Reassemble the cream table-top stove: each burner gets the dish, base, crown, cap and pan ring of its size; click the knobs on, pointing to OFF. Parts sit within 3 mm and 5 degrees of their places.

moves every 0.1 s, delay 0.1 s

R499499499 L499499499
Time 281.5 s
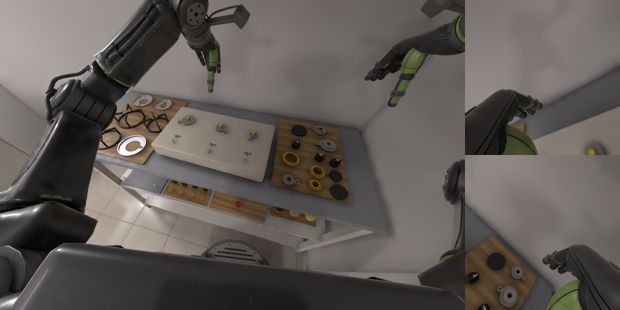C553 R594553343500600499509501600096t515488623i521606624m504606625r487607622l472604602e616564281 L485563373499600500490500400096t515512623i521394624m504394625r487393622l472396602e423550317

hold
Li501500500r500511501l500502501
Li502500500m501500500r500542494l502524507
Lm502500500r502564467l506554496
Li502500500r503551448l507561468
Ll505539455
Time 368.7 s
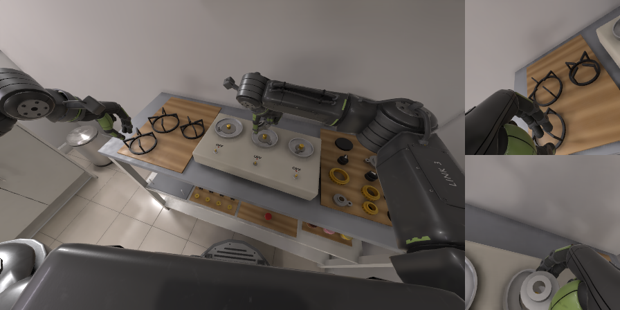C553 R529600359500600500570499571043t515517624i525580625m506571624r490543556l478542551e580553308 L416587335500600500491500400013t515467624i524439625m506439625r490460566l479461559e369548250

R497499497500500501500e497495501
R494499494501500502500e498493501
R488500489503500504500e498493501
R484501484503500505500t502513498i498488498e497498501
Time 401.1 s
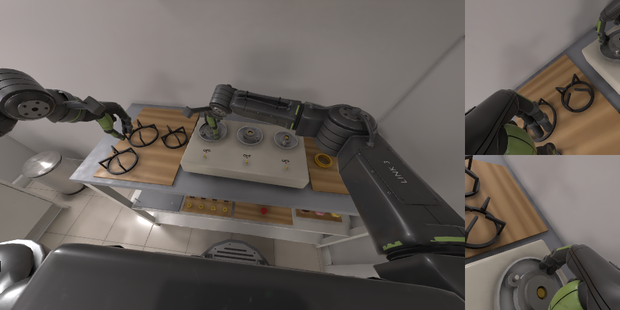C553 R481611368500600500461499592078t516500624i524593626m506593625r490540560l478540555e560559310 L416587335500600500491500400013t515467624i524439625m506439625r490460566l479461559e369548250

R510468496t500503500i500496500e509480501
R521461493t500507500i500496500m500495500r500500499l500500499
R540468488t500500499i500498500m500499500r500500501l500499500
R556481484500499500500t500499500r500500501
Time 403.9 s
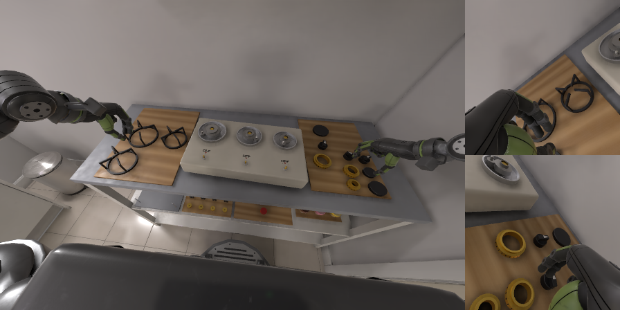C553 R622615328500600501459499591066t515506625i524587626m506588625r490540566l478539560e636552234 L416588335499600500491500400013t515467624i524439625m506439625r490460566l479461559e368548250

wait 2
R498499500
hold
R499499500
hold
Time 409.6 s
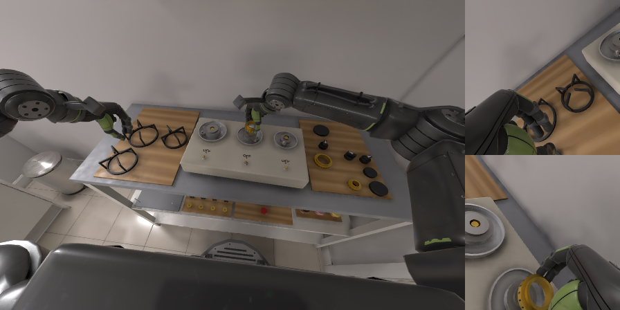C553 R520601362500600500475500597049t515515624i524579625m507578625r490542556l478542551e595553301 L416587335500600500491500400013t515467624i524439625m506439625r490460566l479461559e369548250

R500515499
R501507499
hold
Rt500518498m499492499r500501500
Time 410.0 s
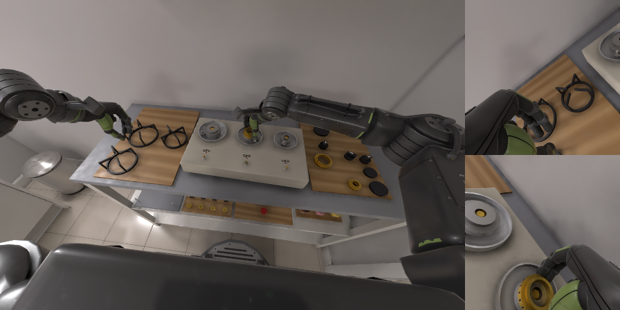C553 R520609362500600500475500597049t515515624i524579625m507578625r490542556l478542551e594557301 L416587335500600500491500400013t515467624i524439625m506439625r490460566l479461559e369548250

hold
Rt500513498i500493499m500494499
Rt500505500i500498500m500498500
R501499499t500499500i500501500m501501500r500499500
Rt500497500i500503500m500503500
Rt500495500i500505500m500505500
Rt500494500i500506500m500506500r500499502l500498504
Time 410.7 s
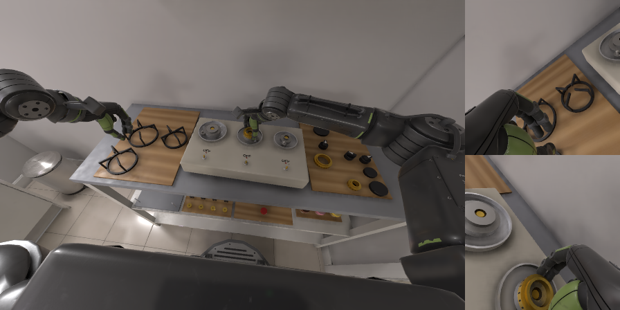C553 R520609362500600500475500597054t515512624i524581625m507581625r490542556l478542551e594557301 L416587335500600500491500400013t515467624i524439625m506439625r490460566l479461559e369548250

Rt500496500i500504500r500499506l500499503
R501497499t500502500i500499500m500499500r500499509l501498508
R501490499t500508500i500495501m500495500
R502481498t500504500i500496500m500497500
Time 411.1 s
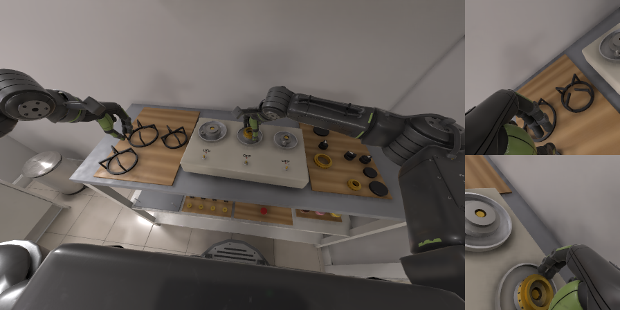C553 R520608362500600500475500597060t515509625i524585625m506584625r490540563l479540557e594557301 L416587335500600500491500400013t515467624i524439625m506439625r490460566l479461559e369548250

R512472493500499500500t500505500i500497500m500498500e511483495
R525467487500497500500t500499500i500500499m500501500r500500501
R542476479500496500500i500501500
R554490473500495500500
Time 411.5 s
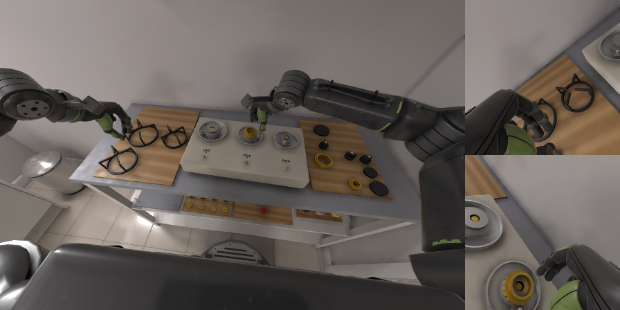C553 R527596359500600500472500596053t515513625i524581625m506582625r490540566l479539559e600551299 L416587335500600500491500400013t515467624i524439625m506439625r490460566l479461559e369548249

R560500470500494500500
R560504469500493500500e545500449
R560507470499494500500
R559508470499494500500
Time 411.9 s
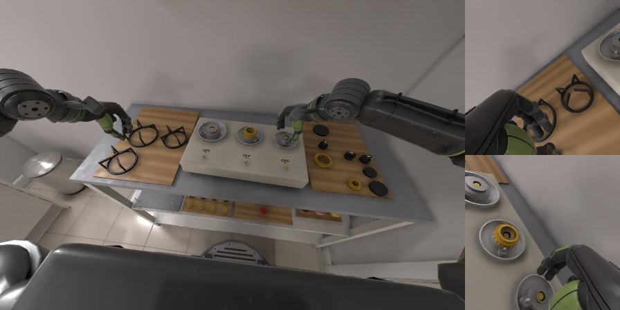C553 R552597346500600501464499593055t515512625i524582625m506582625r490540566l479539559e620551280 L416587335500600500491500400013t515467624i524439625m506439625r490460566l479461559e368548250

R559510470499494500500
R559509471500494500500
R560511470500494500500
R559512470500494500500
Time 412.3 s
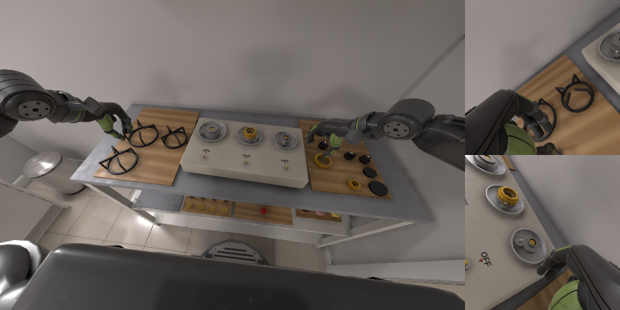C553 R577601334500600501456499590055t515512625i524582625m506582625r490540566l479539559e633552254 L416587335500600500491500400013t515467624i524439625m506439625r490460566l479461559e368548250

R559513471499494500500
R558514472499494500500
R555517473500494500500
R550518475500494499500
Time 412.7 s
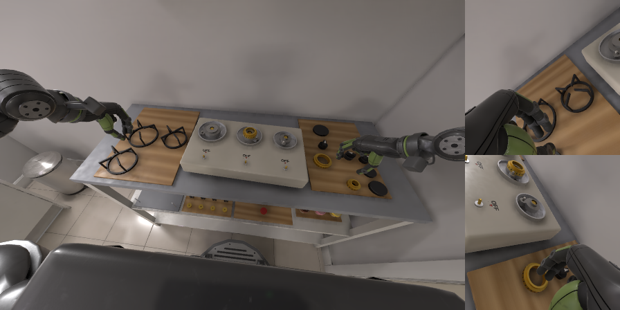C553 R603608322499600500448500586055t515512625i524582625m506582625r490540566l479539559e636551232 L416587335500600500491500400013t515467624i524439625m506439625r490460566l479461559e368548250

R537516482500495499500
R521512490
R509507495
hold
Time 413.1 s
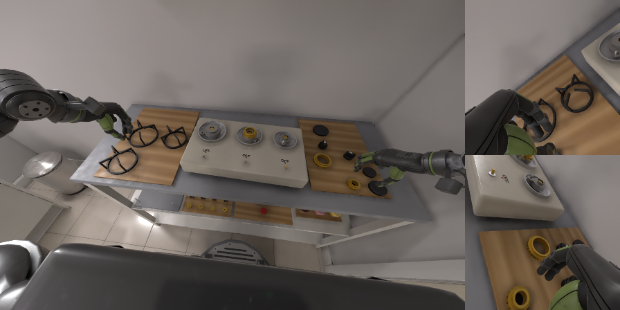C553 R616614315500600500444500583055t515512625i524582625m506582625r490540566l479539559e635550224 L415587335500600500491500400013t515467624i524439625m506439625r490460566l479461559e368548250

hold
hold
R500499500500499500500
R500501500
R498509501
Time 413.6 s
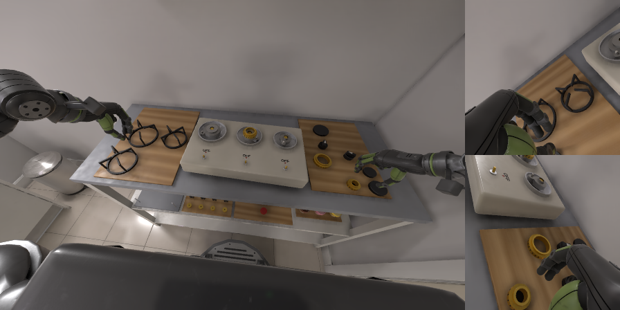C553 R617614315500600500443500582055t515512625i524582625m506582625r490540566l479539559e635550224 L416587335500600500491500400013t515467624i524439625m506439625r490460566l479461559e368548250

R496518501
R496523501
R497524501
R498521500
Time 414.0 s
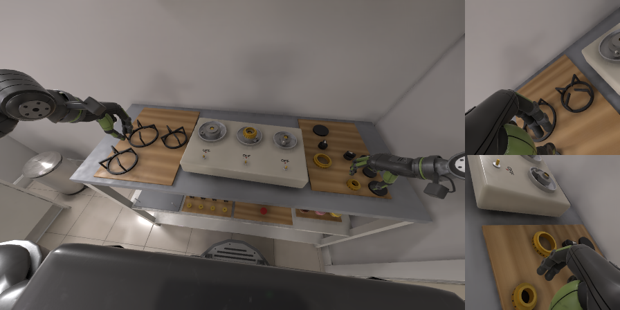C553 R616621316500600500443500582055t515512625i524582625m506582625r490540566l479539559e635550226 L416587335500600500491500400013t515467624i524439625m506439625r490460566l479461559e368548250

R499516500
R500512499
R500509499t500505500i500495500m500495500
R499505499t500512500i500488500m500488500
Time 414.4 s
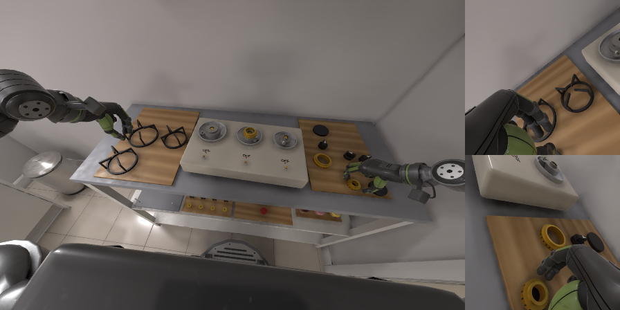C553 R615629316500600500443500582055t515512625i524582625m506582625r490540566l479539559e636552229 L416587335499600500491500400013t515467624i524439625m506439625r490460566l479461559e368548250

R499502500i500488500m500488500
Rt500504500i500499500m500499500
Rt501508498i499500499m500500499r500500498l500500499
Rt501515497i499497499m500498498r500500497l500500497
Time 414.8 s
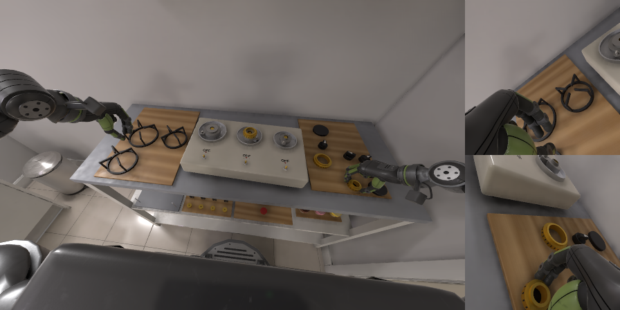C553 R615630316501600500443500582040t515517625i524572625m506573625r490540566l479539559e636552230 L416587336500600500491500400013t515467624i524439625m506439625r490460566l479461559e368548251

Rt501517497i499495499m500495498
Rt501517497i499491499m500492498r500500497
Rr500500497l501501498
R499501500l501501498
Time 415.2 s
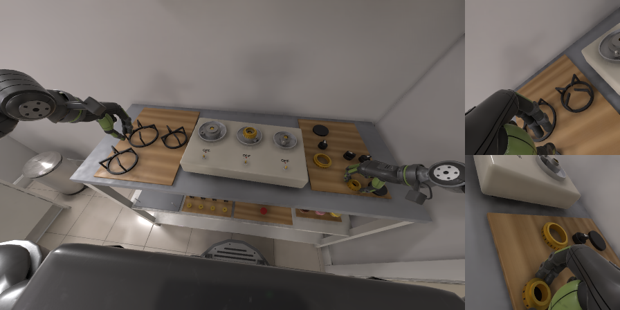C553 R615630316501600500443500582038t515520624i523573625m507573624r490540563l479539557e636552230 L416587336500600500491500400013t515467624i524439625m506439625r490460566l479461559e368548250

R500494500t501517497r500500497l501501498
R499484500500501501500l500500498
R491470506500504500500r500500497l500500498
R480459513500507500500
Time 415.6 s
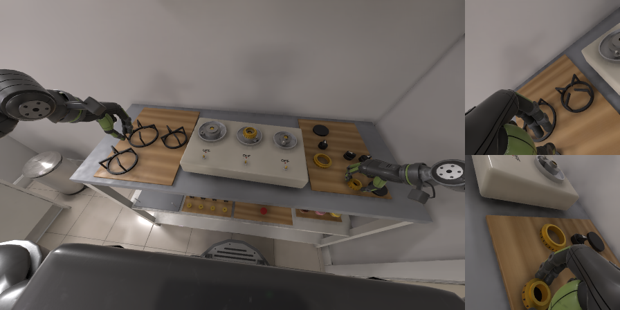C553 R615628316500600500443500583037t515521624i523573625m507573625r491540560l479540554e635551228 L415587335499600500491500400013t515467624i524439625m506439625r490460566l479461559e368548250

R467459521500509500500i499491498m499492498r499501498l500501498
R458464527500511500500
R453470531500512500500e500503535
R452473533500512500500r500501499l500501499e498501544
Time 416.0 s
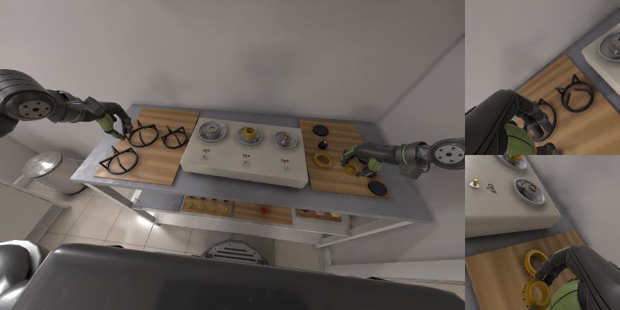C553 R602612324500600500454500589037t514520624i523572625m506573625r490541557l479541552e636552233 L416587336499600500491500400013t515467624i524439625m506439625r490460566l479461559e368548250

R451476533500512500500e494499550
R451479533500512500500e489500554
R449481533501512500500r500501499e483497559
R449483533501512500500e477497559
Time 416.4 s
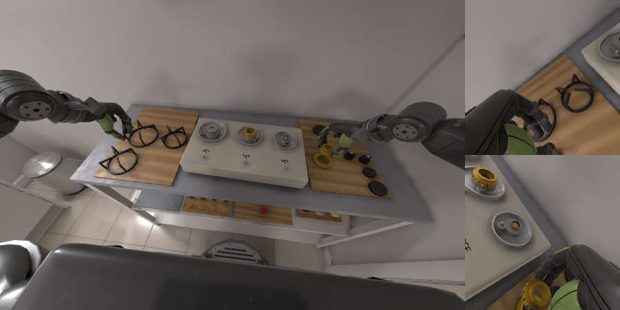C553 R581602339500600499471501596037t514520624i523572625m506573625r490542556l478542551e633552253 L416587335499600500491500400013t515467624i524439625m506439625r490460566l479461559e368548250

R451489532500512500500e473497557
R455495530500511501500
R468504520500508500500
R482508510501505500500
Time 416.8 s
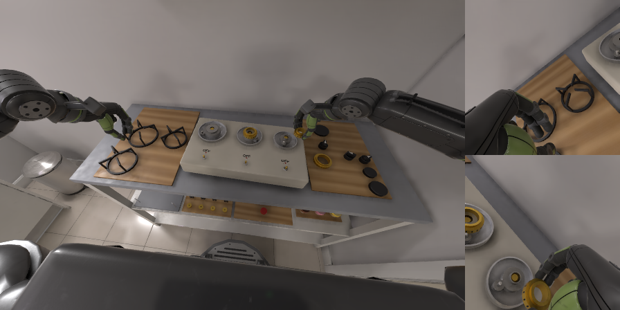C553 R560597353500600499487501599037t514520624i523572625m506573625r490543556l478542551e622551277 L416587335500600500491500400013t515467624i524439625m506439625r490460566l479461559e368548250

R494507503
hold
hold
hold
